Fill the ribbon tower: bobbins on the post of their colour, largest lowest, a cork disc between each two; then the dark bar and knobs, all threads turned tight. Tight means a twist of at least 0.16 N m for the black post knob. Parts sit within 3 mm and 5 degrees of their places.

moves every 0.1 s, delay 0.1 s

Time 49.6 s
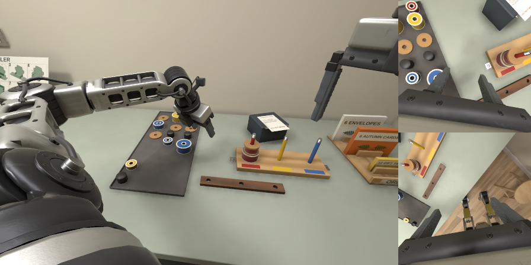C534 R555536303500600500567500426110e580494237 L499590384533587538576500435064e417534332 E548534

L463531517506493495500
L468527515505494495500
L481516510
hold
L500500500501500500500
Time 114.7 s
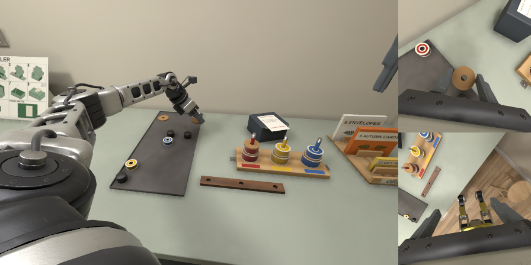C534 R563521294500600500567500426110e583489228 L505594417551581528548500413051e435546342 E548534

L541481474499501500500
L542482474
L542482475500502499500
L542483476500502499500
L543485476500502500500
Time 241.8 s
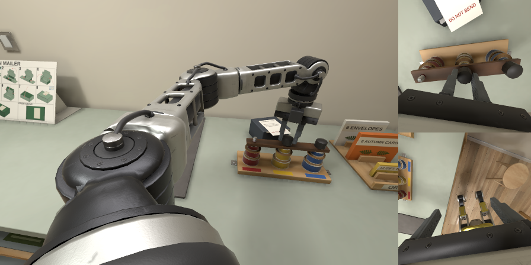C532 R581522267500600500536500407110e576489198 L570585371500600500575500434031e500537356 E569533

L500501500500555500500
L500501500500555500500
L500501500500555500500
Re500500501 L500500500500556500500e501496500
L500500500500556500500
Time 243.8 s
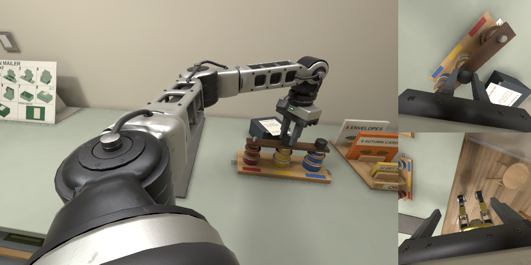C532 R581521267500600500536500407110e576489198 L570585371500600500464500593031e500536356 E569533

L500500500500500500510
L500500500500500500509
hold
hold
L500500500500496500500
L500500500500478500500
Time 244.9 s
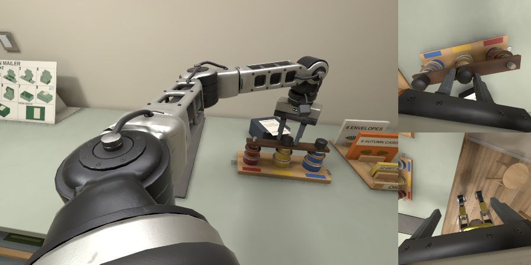C532 R581521267500600500536500407110e576489198 L570585371500600500408500539040e500536356 E569533

L500500500500448500500
L500500500500448500500
L500500500500447500500e500498501
L500501500500447500500
L500500500500448500500
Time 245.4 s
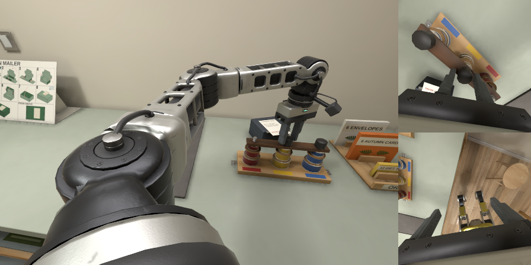C532 R581522267500600500536500407110e576489198 L570585371500600500417500444040e500537356 E569533

L500500500500448500500
L500500500500448500500
L500500500500448500500
L500500500500448500500
L500500500500448500500
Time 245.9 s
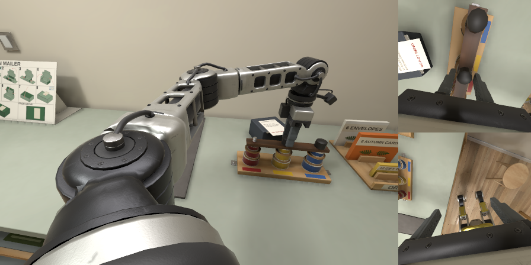C532 R581522267500600500536500407110e576489198 L570586371500600500500500400040e500537356 E569533

Re499500500 L500500500500448500500e500497500
L500500500500448500500
L500499500500448500500
L500500500500448500500
L500500500500448501500
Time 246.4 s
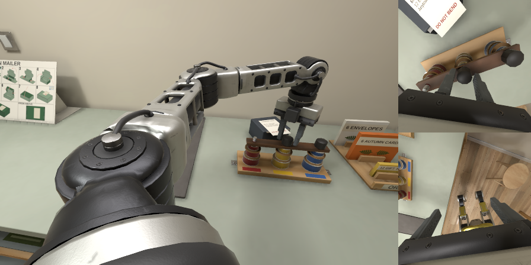C532 R581521267500600500536500407110e575489198 L570585371500600500583500445040e500537356 E569533

L500500500500448501500
L500500500500448500500
L500501500500448500500
L500500500500448500500
L500500500500451500500
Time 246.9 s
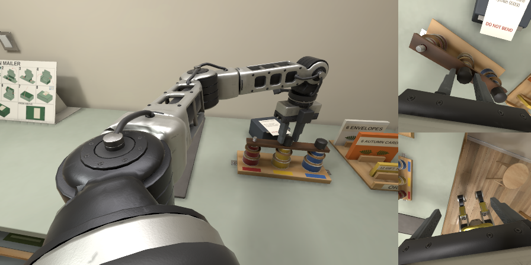C532 R581521267500600500536500407110e575489198 L570585371500600500592500539040e500537356 E569533

L500500500500469500500
hold
hold
L500500500500500500483
hold
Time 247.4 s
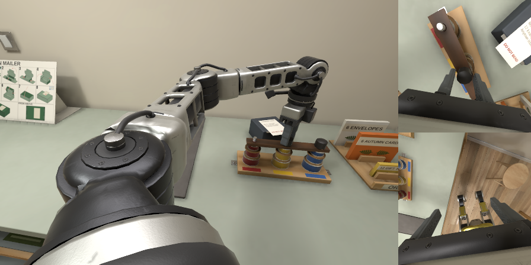C532 R581521267500600500536500407110e575489198 L570585371500600500572500570040e500538356 E569533

hold
hold
L500500500500504500500e499496501
L500500500500522500500
L500500500500541500500
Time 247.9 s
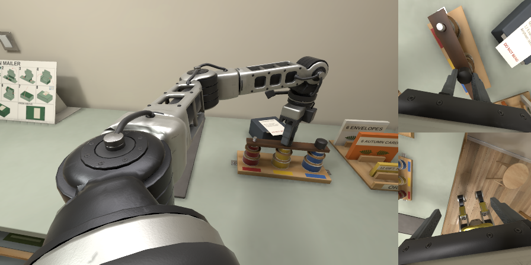C532 R581521267500600500536500407110e575489198 L570585371500600500576500565031e500536356 E569533

L500500500500549500500
L500500500500551500500
L500500500500552500500
L500500500500552500500
L500500500500551500500
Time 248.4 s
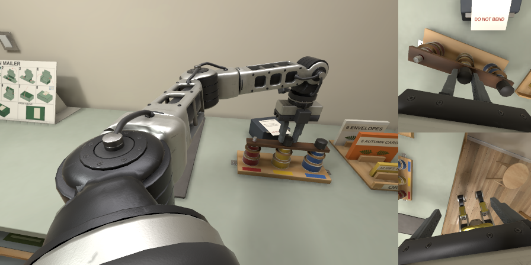C532 R581521267500600500536500407110e575489198 L570585371500600500597500478031e500537356 E569533

L500500500500551500500
L500500500500552500500
L500500500500552500500
L500500500500551500500
L500500500500551500500e499497501
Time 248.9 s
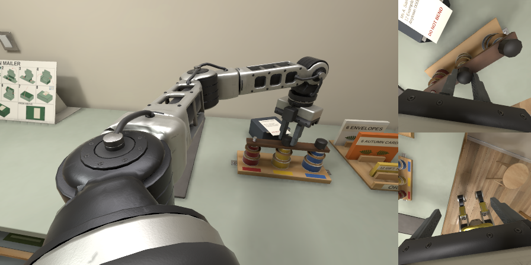C532 R581521267500600500536500407110e575489198 L570585371500600500537500407031e500537356 E569533

L500500500500552500500
L500500500500552500500
L500500500500551500500
L500500500500551500500
L500500500500552500500
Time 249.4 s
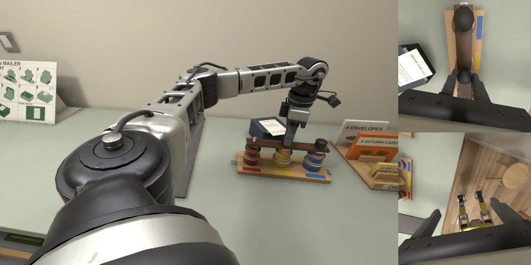C532 R581522267500600500536500407110e575489198 L570586371500600500445500417031e500537356 E569533

L500500500500549500500
L500500500500531500500
L500500500500512500500
hold
hold
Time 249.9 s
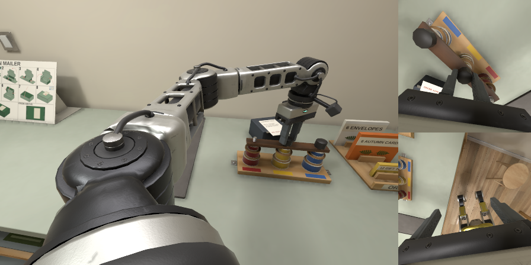C532 R581522267500600500536500407110e575489198 L570586371500600500409500459031e500537356 E569533

L500500500500501500511
hold
hold
hold
L500498500
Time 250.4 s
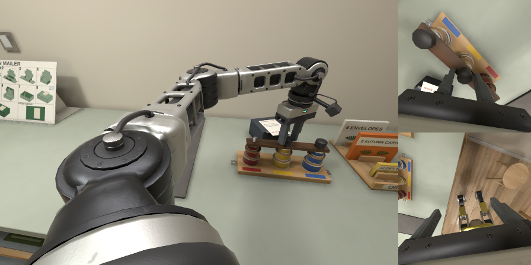C532 R581522267500600500536500407110e575489198 L570586371500600500409500460042e500537356 E569533

L497485500500498500500
L492473499500495500500
L483476498500489500500
L474487497500483500500
L470493498500481500500
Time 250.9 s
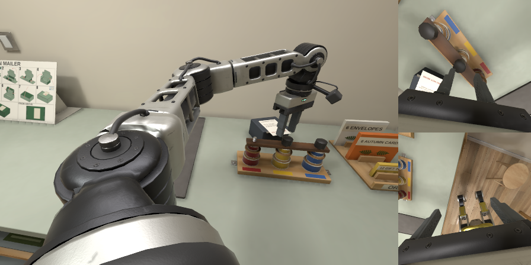C532 R581522267500600500536500407110e575489198 L563576371500600500416500445042e493534358 E569533

L469494498500481501503
L470495497500481501500
L470496498500481500500
L469497499499480500500
L469499500499480500500
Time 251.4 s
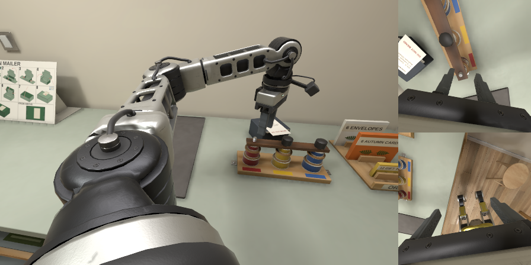C532 R581522267500600500536500407110e575489198 L546574370500600500442500419045e477535358 E569533

L471502500500481500500
L473506500500481500494
L475511499500481500500
L476515498500481501500
L478518497499481501500
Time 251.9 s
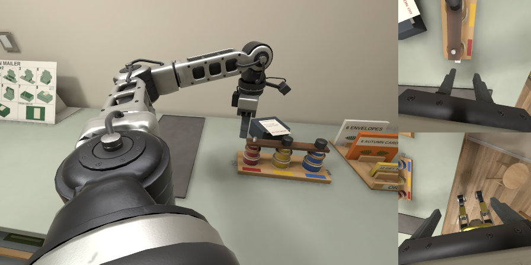C532 R581522267500600500536500407110e575489198 L531578369500600501475501403039e462535356 E569533

L479519497499481500500
L479520496500481500500
L479520496500481500500
L480521496500481500500e480502492
L480522496500481500500e481503492
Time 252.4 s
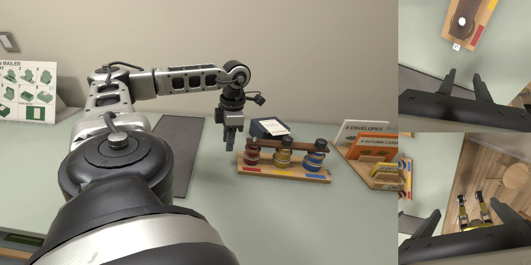C532 R581521267500600500536500407110e575489198 L520589367500600500511500401039e450535351 E569533

L481521497500481500500e482501492
L481521496500481500500e483499492
L481522495500481500500e484499491
L483521496500482500500
L489513498500489500500
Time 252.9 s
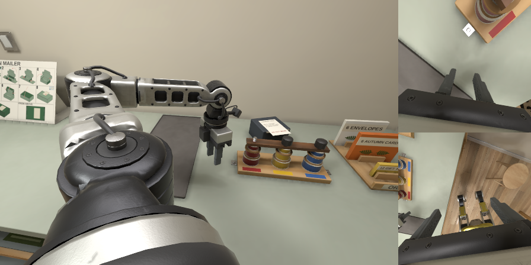C532 R581522267500600500536500407110e575489198 L510601365500600500546500411039e441535347 E569533

hold
hold
hold
B500500504
B500500514
B500500528
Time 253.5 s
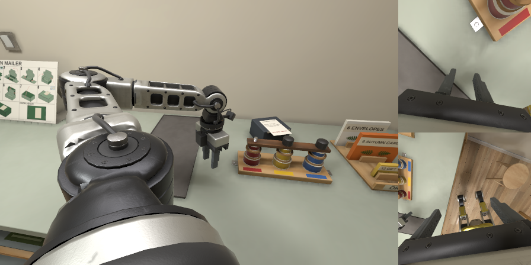C532 R581522267500600500536500407110e575489198 L509602365500600500548500412039e440535346 E569533

R499500501 L499500500 B500500542
B500500554
L499500500 B500500563
L499500500 B500500568
R500500501 B500500571
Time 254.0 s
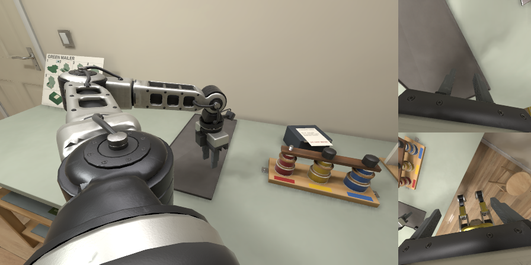C532 R581522267500600500536500407110e575489198 L508602365500600500548500412039e440535346 E569533

B500500571
B500500567
B500500560
R500500499 B500500550
B500500538
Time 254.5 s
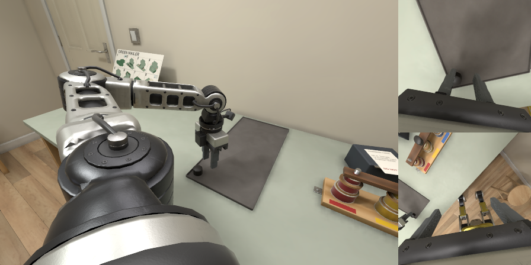C532 R581522267500600500536500407110e575489198 L508602365500600500548500412039e440535346 E569533

L501500500 B500500524
R501500499
L502500500
hold
L500500500
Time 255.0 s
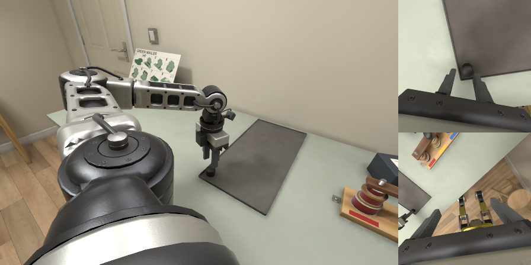C532 R581522267500600500536500407110e575489198 L509602365500600500548500412039e440535346 E569533

hold
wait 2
E492500
E468502
E436505
E409507
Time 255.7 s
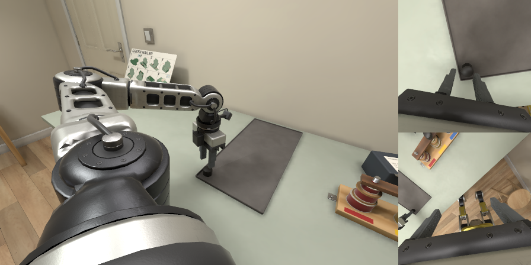C533 R578521272500600500542500409110e578489204 L499602366500600500554500416039e432535342 E565533

E398508
E409507
E438505
hold
hold
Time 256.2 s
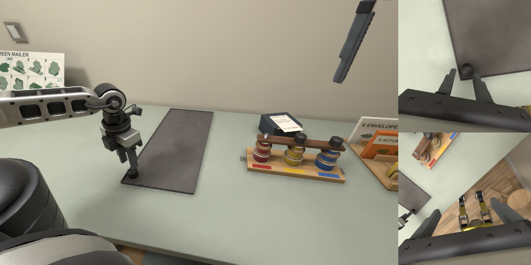C535 R552521303500600500578500437110e582488241 L440601352500600500586500448039e390534301 E539535

hold
hold
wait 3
L501501499
hold
hold
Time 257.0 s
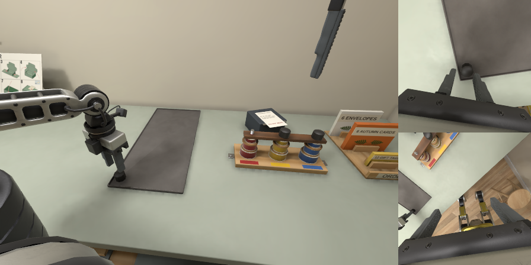C535 R550521305500600500579500439110e581488243 L437601351500600500587500451039e389534299 E537535

hold
L502510498
L504520496
L503521497
L501515499
L500508500
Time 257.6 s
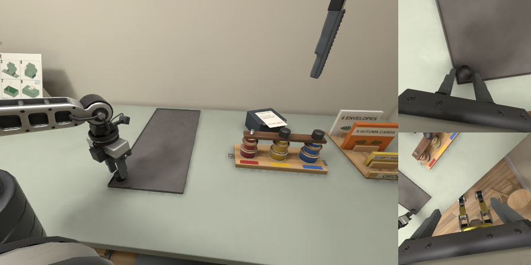C535 R550521305500600500579500439110e581488243 L438609349500600500587500451039e389534300 E537535

hold
hold
L500500499500500500484
hold
hold
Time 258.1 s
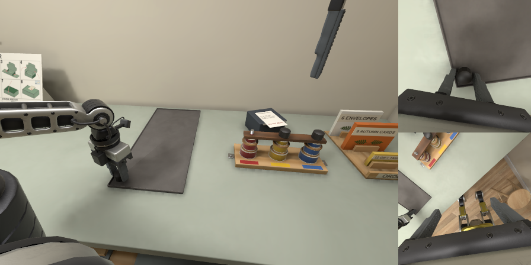C535 R550521305500600500579500439110e581488243 L438610349500600500587500451039e390534301 E537535

hold
hold
hold
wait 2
L501485501500500500490
L505472501500499500500
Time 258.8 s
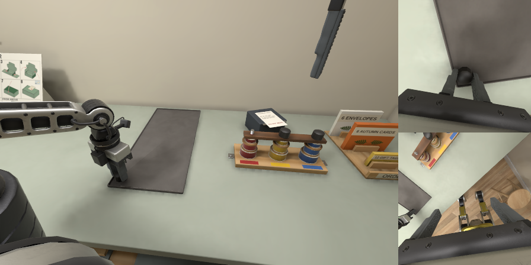C535 R550521305500600500579500439110e581488243 L439608349500600500587500451031e389534300 E537535

L521471504500494500500
L536477507500490500500
L546483509500487500500
L550487509500486500500
L551489509500486500500
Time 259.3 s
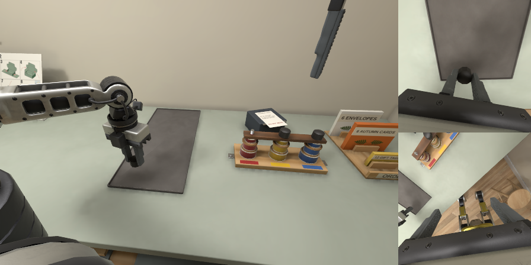C535 R550521305500600500579500439110e581488243 L458596353500600500595500468031e398535313 E537535

L551489509500485500500
L552489509500485500500
Re500500500 L552490509500485500500e540498532
L551490509500485499500e541496528
L551489508501485499500e543496524
